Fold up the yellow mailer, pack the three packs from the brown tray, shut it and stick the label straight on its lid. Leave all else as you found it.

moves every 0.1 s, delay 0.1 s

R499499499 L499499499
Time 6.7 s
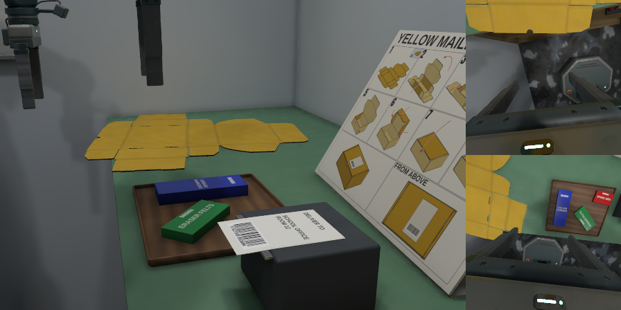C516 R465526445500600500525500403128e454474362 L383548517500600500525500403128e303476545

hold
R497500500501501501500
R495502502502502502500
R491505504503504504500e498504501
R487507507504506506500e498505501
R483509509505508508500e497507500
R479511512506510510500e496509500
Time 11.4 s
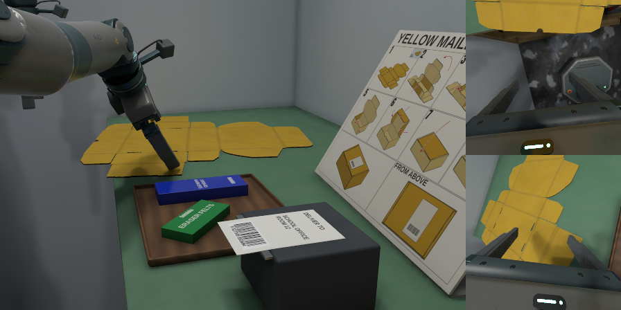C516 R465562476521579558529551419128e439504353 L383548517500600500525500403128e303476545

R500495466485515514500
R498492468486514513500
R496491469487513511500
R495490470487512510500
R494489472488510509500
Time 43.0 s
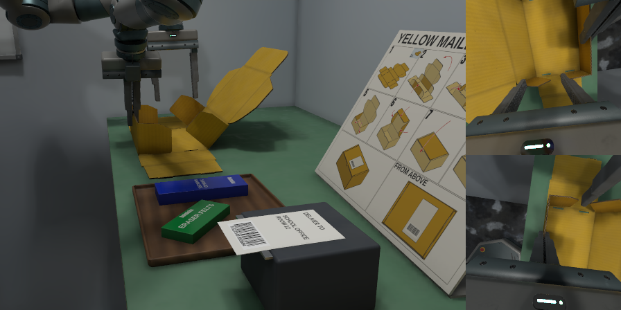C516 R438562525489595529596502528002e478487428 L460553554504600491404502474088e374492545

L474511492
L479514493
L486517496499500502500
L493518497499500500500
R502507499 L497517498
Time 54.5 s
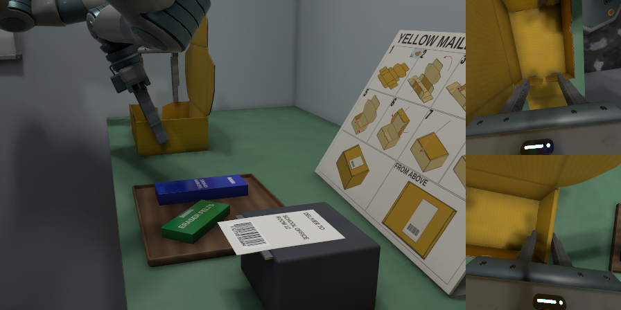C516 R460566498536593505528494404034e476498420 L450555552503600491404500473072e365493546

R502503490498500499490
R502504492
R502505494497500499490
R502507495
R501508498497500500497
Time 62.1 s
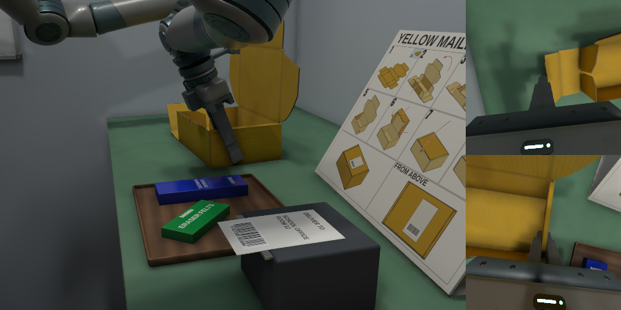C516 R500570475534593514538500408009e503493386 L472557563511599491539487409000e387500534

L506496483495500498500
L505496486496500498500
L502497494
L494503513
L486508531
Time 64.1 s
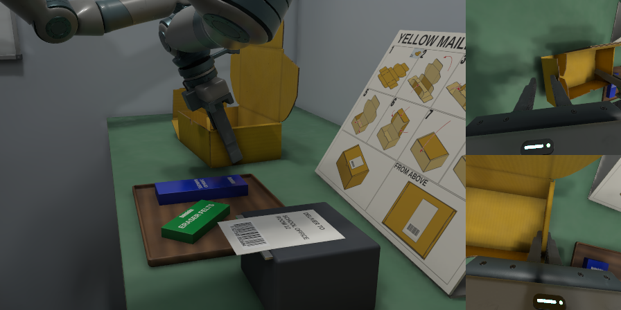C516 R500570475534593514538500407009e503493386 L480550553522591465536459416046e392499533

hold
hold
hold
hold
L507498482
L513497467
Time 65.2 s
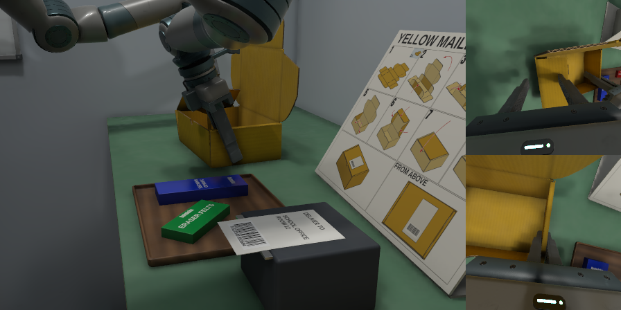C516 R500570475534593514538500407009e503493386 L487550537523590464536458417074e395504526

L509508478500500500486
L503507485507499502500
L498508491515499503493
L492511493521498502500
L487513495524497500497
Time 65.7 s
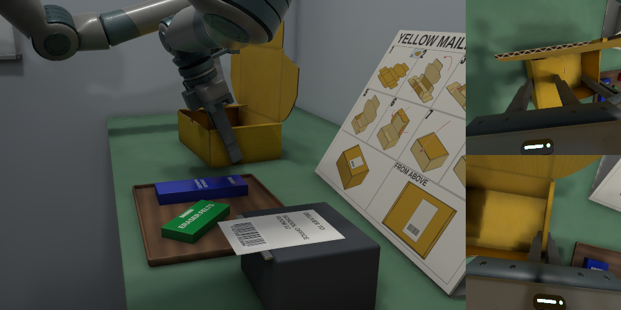C516 R500570475534593514538500408009e503493386 L490555528522593469537463415056e396509521

L482517494524497498500
L480519495523498497494
L479519497522499496500
R500499500 L480519497520500496492
L482516500517500495500
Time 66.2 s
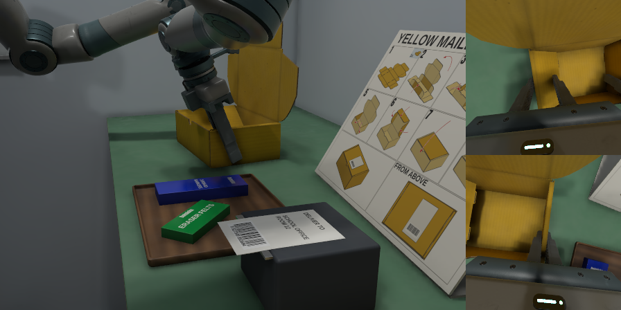C516 R500570475534593515539500408009e503493386 L484561526525597504539493408048e385517518

L485513501512500495493
L488508504507500496500
L491506505503501498490
L494503507501500499489
L495504506501500500490
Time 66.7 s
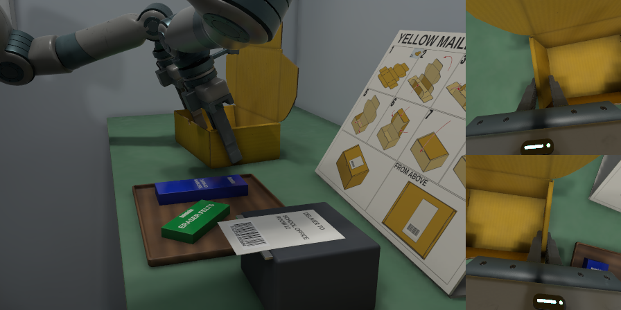C516 R500570475534593515540500408009e503493386 L479566527532593520539506408027e374521517

L495504506502500501490
L496505505504500502490
L496507504505500502490
L497509504505500502491
L497512503
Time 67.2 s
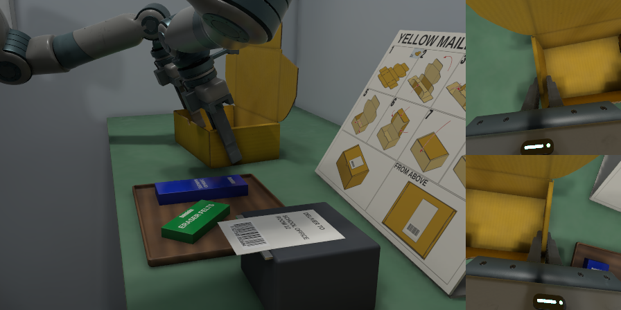C516 R500570475534593515540501408009e503493385 L478565528534593517539502408016e372521517

L497514502
L497517501
L497519501503500503496
L498516500
L498515500
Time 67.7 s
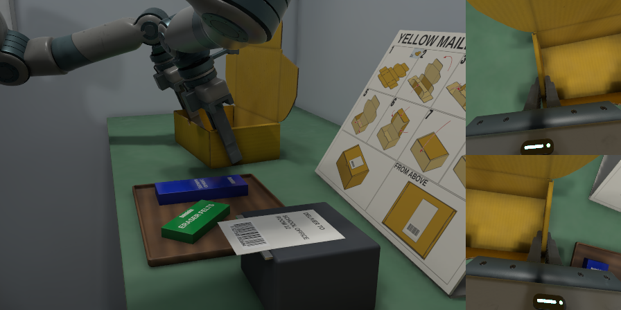C516 R500570475534593515540500408009e503493385 L478568528534592519540504408011e372522517

L498513500502500502497
hold
hold
L498510500503500503500
hold
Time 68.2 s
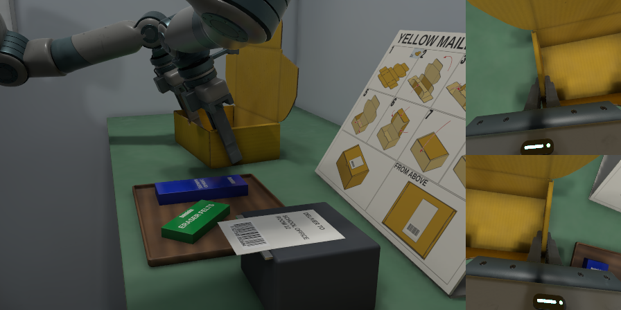C516 R500570475534593515540500408009e503493386 L478569528534592518540504408010e371522516

R500498500499501500514 L497508500503500503513
R499499499498500499500 L494503498501499502500
R498498498497498499500 L491498496499498501500
R497493497497497499500 L491491496
R498482497 L494482498501498501500
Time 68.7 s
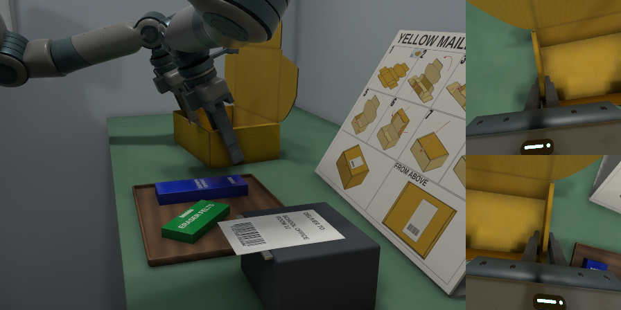C516 R500570475535593514540498408023e503493387 L477570528533593518540503409010e371523516

R499466498e509483503 L498466499
R500453498e513476503 L499453499
R500441497e515471503 L500442499500501501500
R497441491499501502500e515473499 L500439500500503501500
R491461470498504508500e514484481 L502445502500511503500
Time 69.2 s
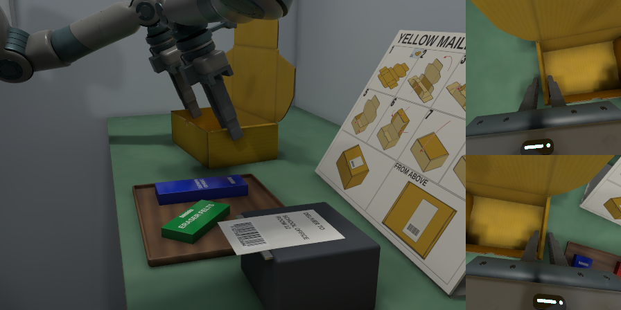C516 R500555475535593513542497409023e507485387 L476555527533593519542504409023e373520519

R485487446496506514540 L503455503501520506516
R481510427494507518540 L505466504501528508500
R479520421494508520540 L506473504502531509500
R480522425494508519517 L506478504501532509500
R481520434495507517500e500508442 L505480504501532509500e517464525
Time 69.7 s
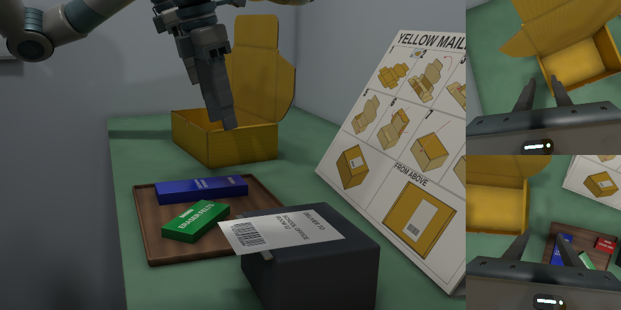C516 R494549453518598506535499406068e512484370 L477537529529595511513507401039e381508530

R485515451496505513500e500503457 L503481505501532509500e516459527
R489510467497503509500 L503481506501532509500e516454528
R494505483 L503481506501532509500e517455524
L503480506501532509500e519454521
L503480506501532508500e520455517
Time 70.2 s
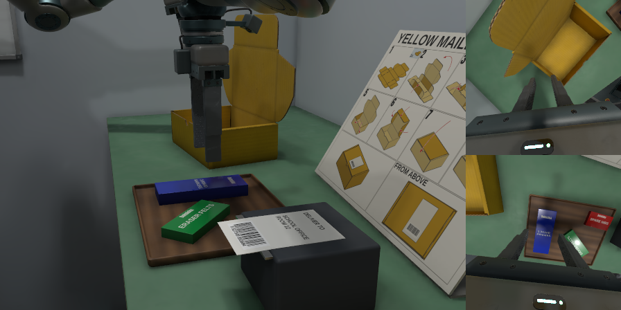C516 R488555433500600500529500404076e512486352 L479528531518598501464507407039e388491541

L503480506501532508500e521455514
L504480506501532509500e523457509
L505479507501532509500e525456506
L513478512501531509500e533455500
L523479517501528508500
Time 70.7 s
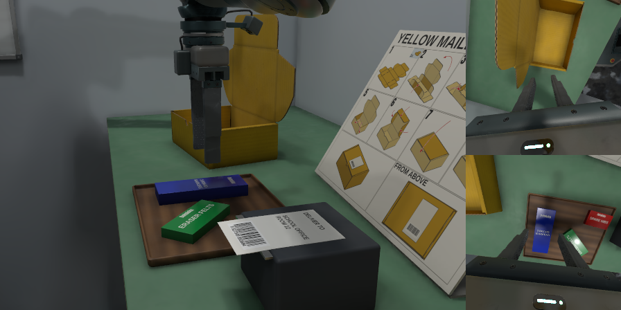C516 R488555433500600500528500404076e512486351 L481520534504600497424501435039e396471547

L535485521500520506500
L541491522500511504500
L536496519500504502500
L525498513
L512499507501500500500
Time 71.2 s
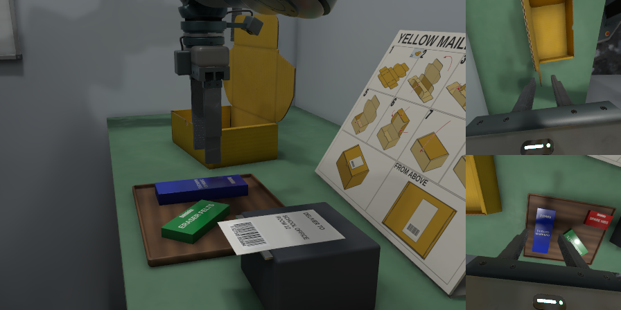C516 R488555433500600500528500404076e512486351 L495515543493600496409492459039e415457540

hold
hold
hold
hold
hold
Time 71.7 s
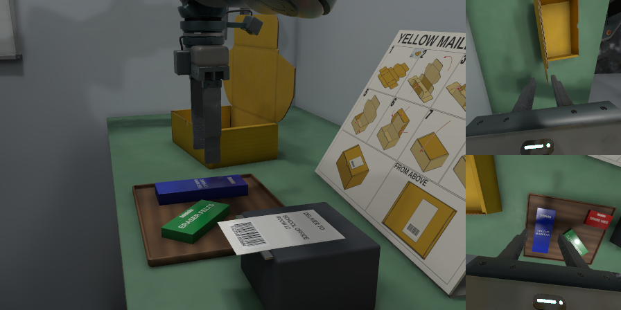C516 R488555433500600500528500404076e512486351 L499515545493600497409492459039e419456537

L499499499
R498502499
R497507498
R494516498
R492525497 L499499499
R492531497
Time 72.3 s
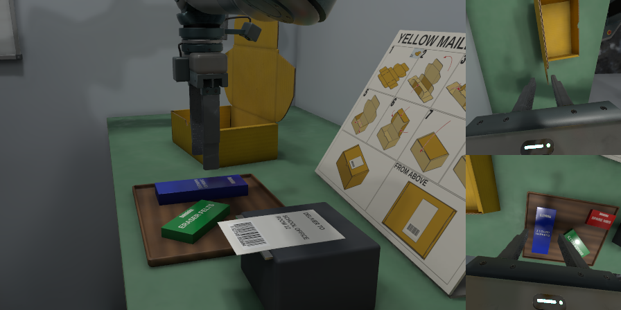C516 R487559432500600500528500404076e511487351 L499515545493600497409492458039e419456537

R495532497
R497527498
R499519499
R499511500
hold
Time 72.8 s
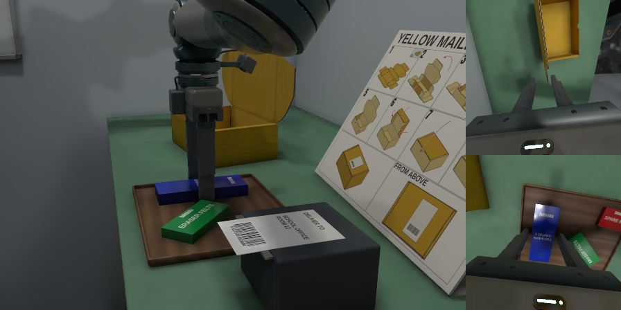C516 R486571432500600499528500404076e508493350 L499515545493600497409492458039e419456537

hold
hold
R499499500501501500475
hold
hold
hold
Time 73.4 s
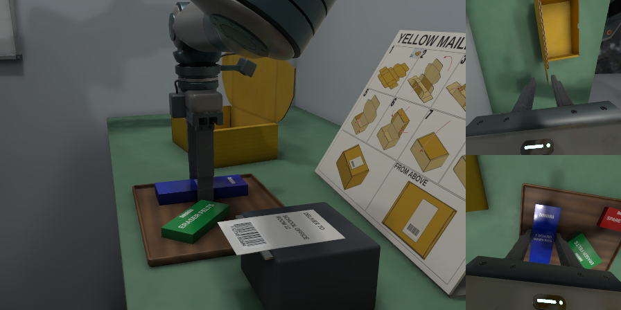C516 R486572432500600500528500404054e507494350 L499515545493600497409492458039e419456537

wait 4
R499499500
hold
hold
R499492500
R499484500
R499468500
R499456501499499500500e513479506
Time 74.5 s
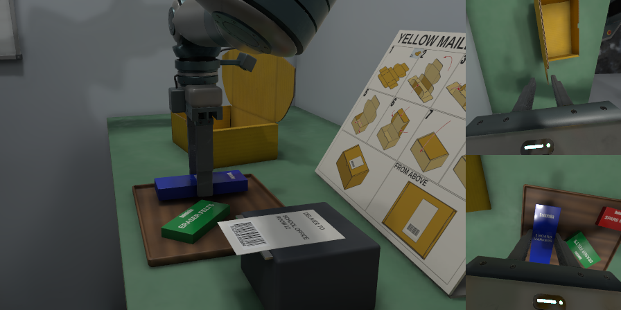C516 R486568432500600500528501404054e508493350 L499515545493600497409492458039e419456537

R500445510500493500500
R501444522500485500500
R501457541500472500500
R501473556499462500500
R501488565499455500500
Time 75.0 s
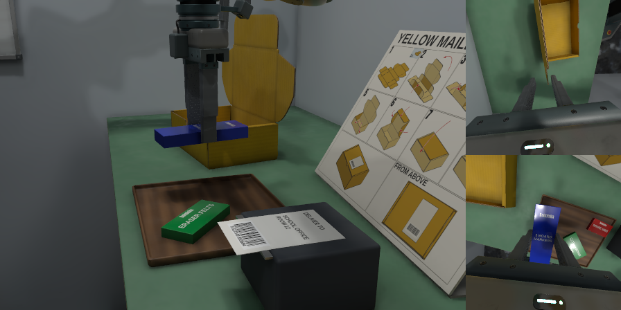C516 R486548441500600501548501412054e513483358 L499515545493600497409492458039e419456537

R502495567500452500500
R502498565501451500500
R502498563501451499500e491481561
R502498564501452499500
R503498565501452499500
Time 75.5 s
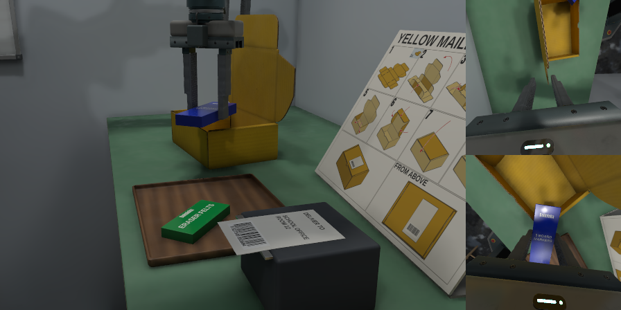C516 R487546470500600499594500466054e512476386 L499515545493600497409492458039e419456538

R503499567501452500500
R503501566501453500500
R502513556501460500500
R501528542501470499500
R501544523501483499500
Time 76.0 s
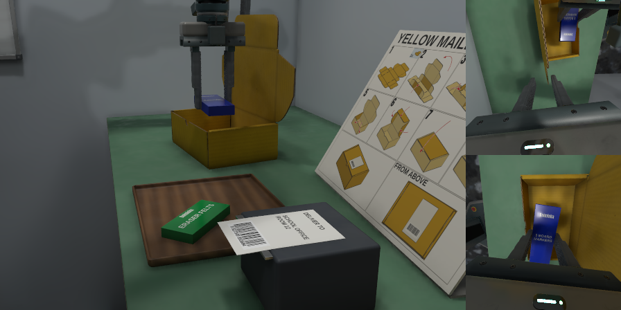C516 R488549498499600498595501532054e502469413 L499515545493600497409492458039e419456538

R501551509e477525513
R501550500e482524506
R501541497
R500529498
R499518498
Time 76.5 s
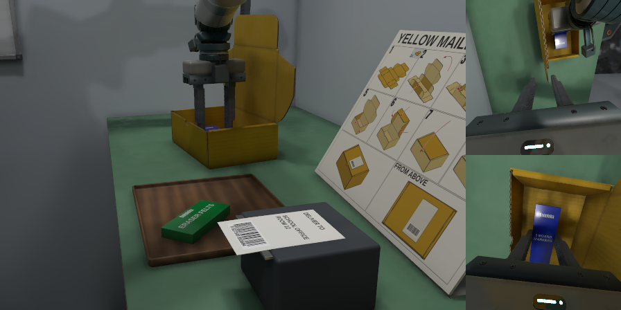C516 R489568502500600499591501542054e492478420 L499515545493600497409492458039e419456537

R499509498
R500503498501500500512
hold
hold
hold
